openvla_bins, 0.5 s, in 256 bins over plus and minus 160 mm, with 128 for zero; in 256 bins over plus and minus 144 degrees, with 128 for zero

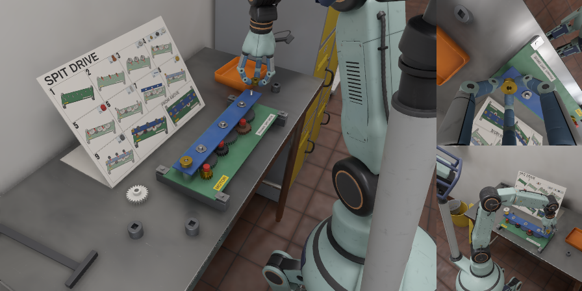R 110 -194 986, -1 75 66, -23 64 -73, 23, tips 0 -19 146, 17 9 146, -18 10 146. Base. Camera 1499, 1 -75 -67

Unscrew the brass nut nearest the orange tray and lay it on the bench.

201 129 177 127 158 155 13 128 132 125 123 126 125 133 126 124 128 128 128
